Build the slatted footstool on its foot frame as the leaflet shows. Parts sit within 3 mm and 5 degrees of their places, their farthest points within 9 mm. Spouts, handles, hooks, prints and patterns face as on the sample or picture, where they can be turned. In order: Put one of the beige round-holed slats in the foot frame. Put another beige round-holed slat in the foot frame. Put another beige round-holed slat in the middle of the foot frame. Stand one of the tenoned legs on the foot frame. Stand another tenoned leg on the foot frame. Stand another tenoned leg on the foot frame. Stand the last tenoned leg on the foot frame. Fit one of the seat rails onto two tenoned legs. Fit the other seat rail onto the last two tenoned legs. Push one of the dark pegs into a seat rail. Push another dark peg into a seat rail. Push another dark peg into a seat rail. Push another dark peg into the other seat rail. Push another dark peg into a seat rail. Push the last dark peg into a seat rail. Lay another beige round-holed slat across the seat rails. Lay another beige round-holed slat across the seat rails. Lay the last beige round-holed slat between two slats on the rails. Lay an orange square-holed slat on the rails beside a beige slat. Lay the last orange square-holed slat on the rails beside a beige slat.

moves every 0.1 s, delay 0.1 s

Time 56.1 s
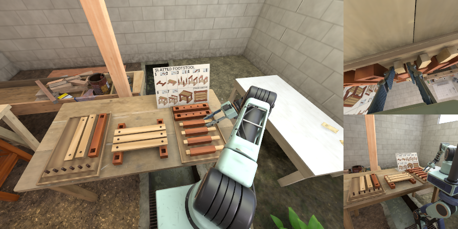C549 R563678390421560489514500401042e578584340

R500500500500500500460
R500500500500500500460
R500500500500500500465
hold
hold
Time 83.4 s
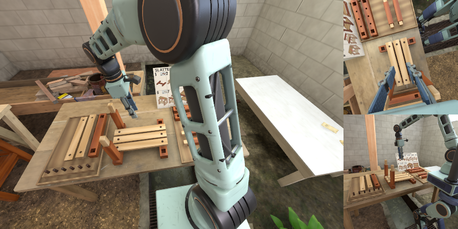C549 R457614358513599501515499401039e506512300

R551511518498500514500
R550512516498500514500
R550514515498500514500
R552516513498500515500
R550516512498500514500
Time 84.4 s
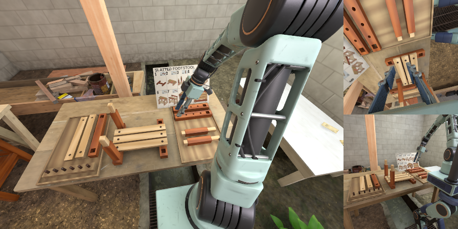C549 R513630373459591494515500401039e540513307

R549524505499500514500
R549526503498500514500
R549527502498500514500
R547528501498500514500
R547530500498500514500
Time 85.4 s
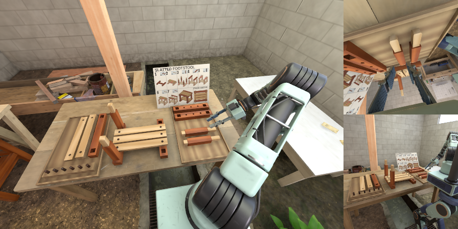C549 R563660374421561489514501401039e584558327

R503514500
R500507500
hold
hold
hold
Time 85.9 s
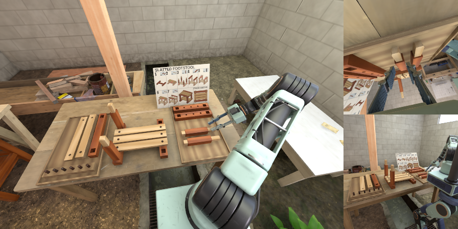C549 R565667374421560489514501401039e587564328

hold
R500506501
R501512501500500499500
R501515501
R500515500
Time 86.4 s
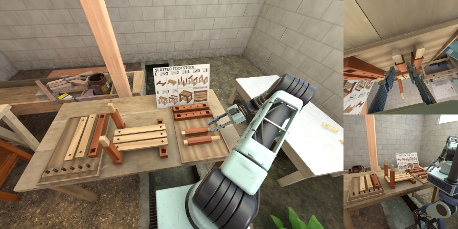C549 R566669374421561489514501401039e587566328

R500516500
R500516500
R500510500
R500504500
hold
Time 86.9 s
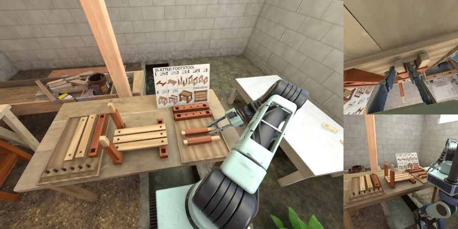C549 R565677374421561489514501401039e587572330

hold
R501500500500500500460
hold
hold
hold
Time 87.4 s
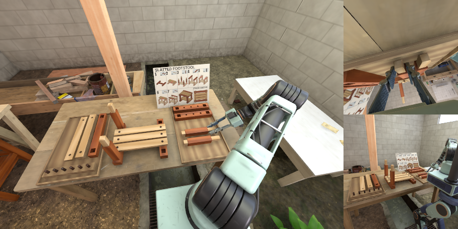C549 R566677374421561489514501401028e587572330

hold
hold
hold
hold
R498488500
R496476500500500498500e497476495
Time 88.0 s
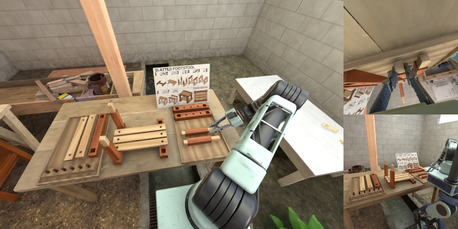C549 R566677374421561489514501401023e587572330

R489465502501500493500
R481461503502500489500
R476461503502500485500
R474464504502499483500
R473467504502499483500
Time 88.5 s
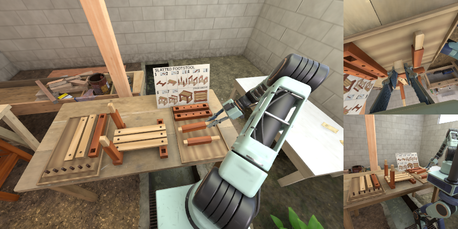C549 R558660375433574492514501401023e577546326

R471469504502500483500
R471471504502500483500
R470471505502499483500
R469472505502499483500
R467473505502500483500
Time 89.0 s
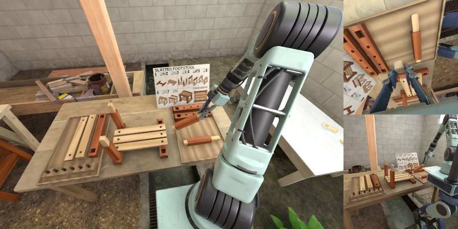C549 R542643378462592495514501401023e550522317

R466475505502500483500
R466476506502500482500
R465478506502500482500
R464479506503500482500
R463480506503500482500
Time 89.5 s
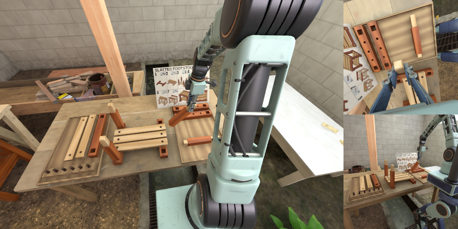C549 R524630381496600499515500401023e528512307

R462482506503500482500
R461485506502500482500
R460487506503500482500
R460489507503500482500
R460491507503500482500e462522515
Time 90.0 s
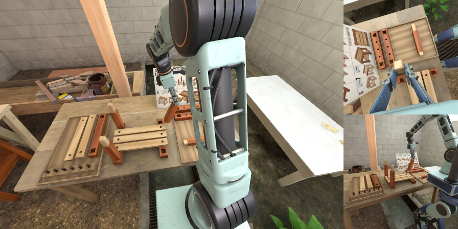C549 R503621384531595504515500401023e509515307

R457496507503500482500e459528517
R458501506503500484500
R465507505502500489500
R475512504501500494500
R488513502
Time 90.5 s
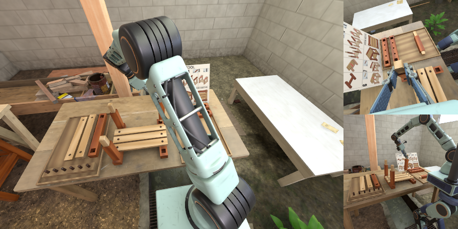C549 R481620387558581508514500401023e488529315

R497511500
R500506500
hold
hold
hold
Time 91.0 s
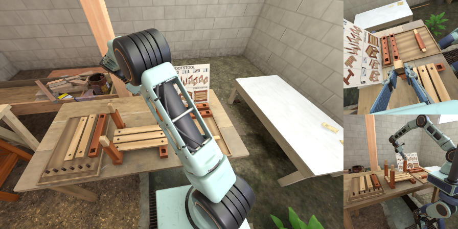C549 R478624388559580508514500401023e484533317

hold
R500502499501500499500
R500505499
R499506499
R500506500
R500506500
R500507500
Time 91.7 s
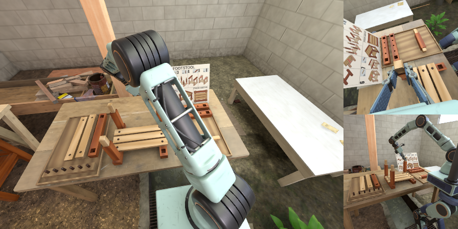C549 R477627388560580509514500401023e483534317

R500511500
R500514500
R501513500500500500500
R501512500
hold
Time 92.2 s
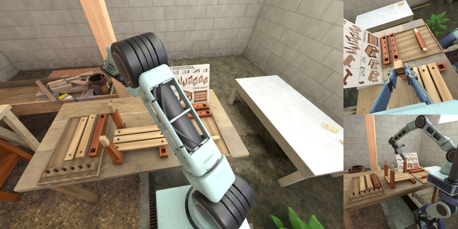C548 R477628388560579510514501401023e482535318

hold
R500517499
R501522499
R501524499
R501523499
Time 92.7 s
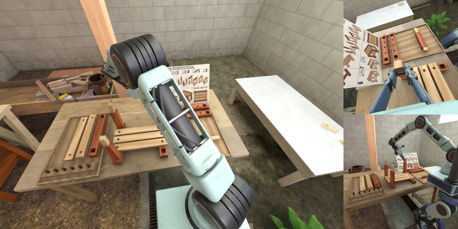C548 R477631388561579510514502401023e482536318

R501521498
R501520498
hold
hold
R501509499
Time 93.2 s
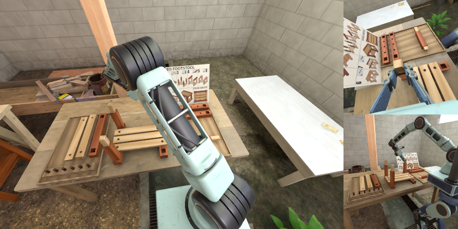C548 R477633388561579510514502401023e481537319

R500502500499500502517
R500500501
hold
hold
R499499500
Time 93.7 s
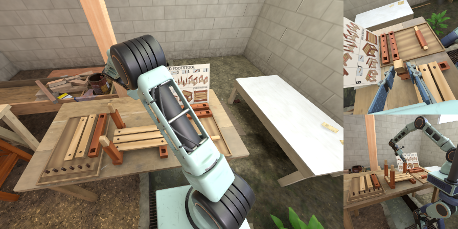C549 R477633388560579510514501401040e482537318

R493493499
R485486497
R481482496
R483479496
R495475494499500503500
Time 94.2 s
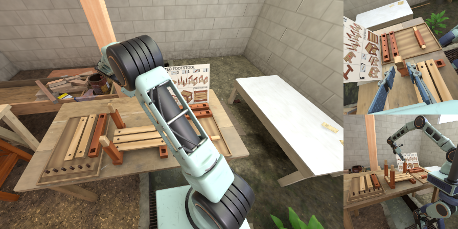C549 R471627387560580510515501401040e480536317

R510470490499500506500
R527471487498501512500
R535477486497501516500
R542483487496500518500
R544490486496500518500
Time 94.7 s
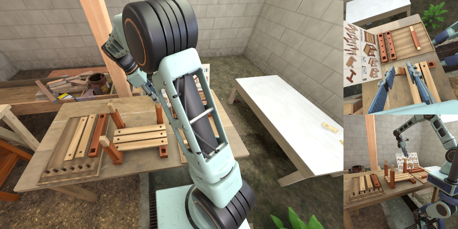C549 R482612380543590507514501401040e494521308

R544497486497500518500
R545502487497500518500
R545506487497500518500
R543511488497500517500
R542514489497500517500
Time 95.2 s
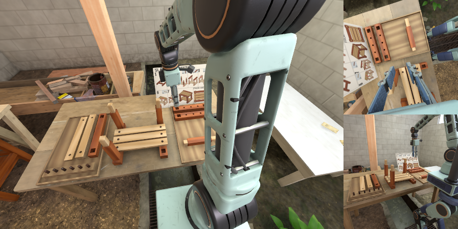C549 R507613373510599503515501401040e518507295

R542517489497500518500
R541521489497500518500
R539522490497500518500
R539525490497500518500
R537527491497499517500e531513527
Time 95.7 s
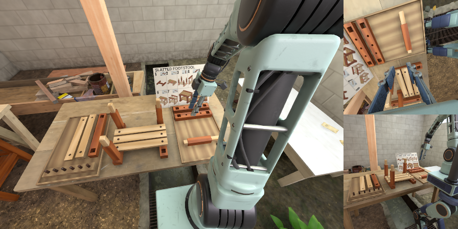C549 R529623367476597497514501401040e530507295

R535529491497499517500
R535530491497500518500
R535532491498500518500
R533533492498500517500
R532535492497500517500
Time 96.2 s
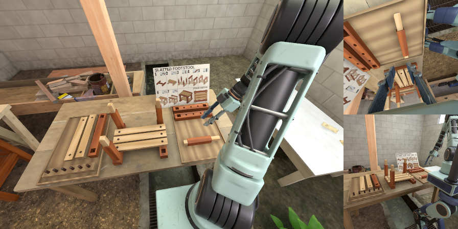C549 R549640362445583493514501401040e551518312

R530535493497500517500
R530537493498500516500
R528537493498500514500
R521532494499500509500
R515526496500500504500
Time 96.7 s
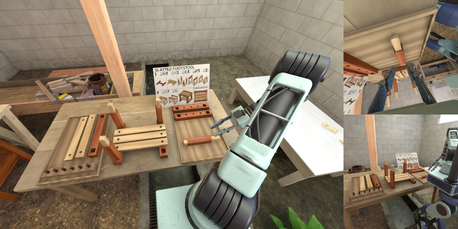C549 R565660358423562489514500401040e577546325

R507518498500500501500
R503513500
hold
R500501500
hold
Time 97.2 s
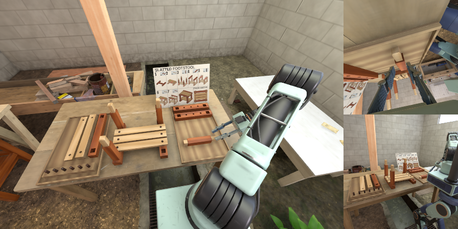C549 R568667357421560489514501401040e583556327

hold
hold
R500506500
R500512500
R500516500
R500517500
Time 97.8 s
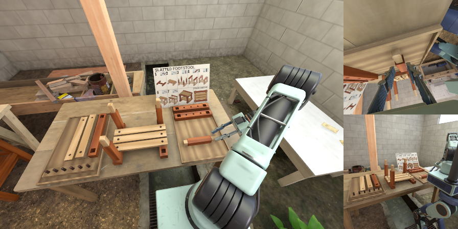C549 R568669357421561489514501401040e583558328

R500517500
R500515500
R500510500
R500505500
hold
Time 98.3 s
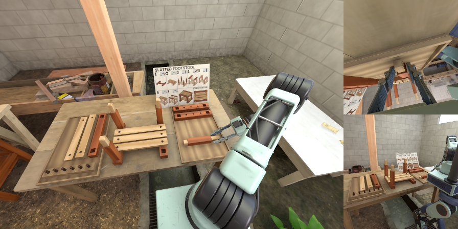C549 R568677357421561489514501401040e585564329

hold
R500500499500500500460
hold
hold
hold
hold
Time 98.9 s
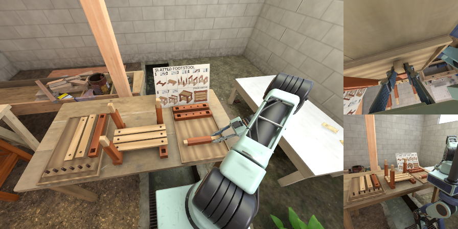C549 R568678357421561489514501401024e585564329

hold
hold
hold
R500488501
R498475502500500498500
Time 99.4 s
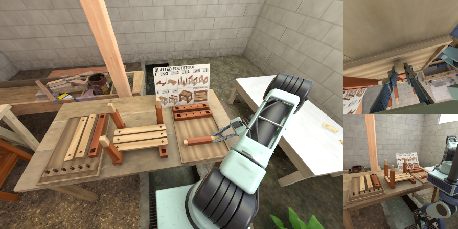C549 R568677357421561489514501401023e585564329

R493462504501500493500
R488456507502500489500
R483456510502500486500
R478460511502499484500
R474465510502499483500
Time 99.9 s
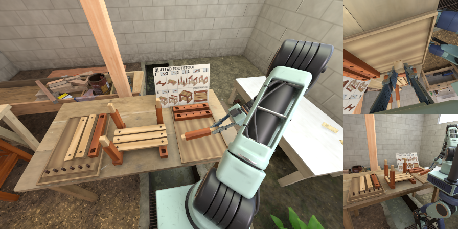C549 R562656361435575492514501401023e571540325

R470466510502500482500
R468467508502500482500
R467469506502500483500
R464471504502499483500
R463474501502499483500
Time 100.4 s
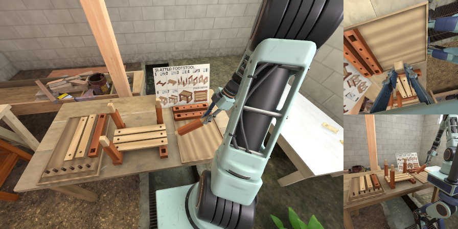C549 R545639365465594496514501401023e544516311

R462476498502500483500
R462477495502501483500
R461478492502500483500
R461480488502500483500
R461483485503500482500
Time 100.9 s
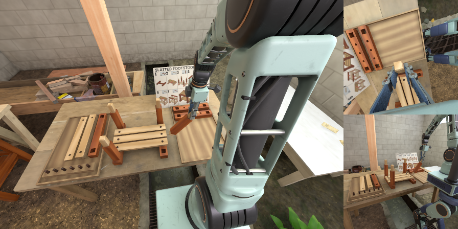C549 R524626363499600500515500401023e526506292

R462485483503501482500
R461486480502501482500
R463489478502501483500
R465491475502500482500
R465494472502500482500
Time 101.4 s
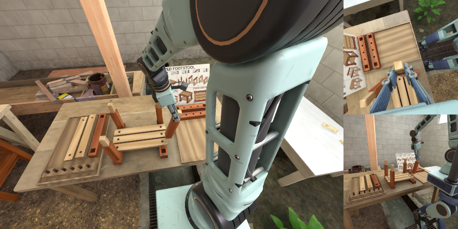C549 R502618352534594505515500401023e517505284

R466498470503501483500
R469503469503501484500
R476510473501500489500
R485515481500500495500
R494514490
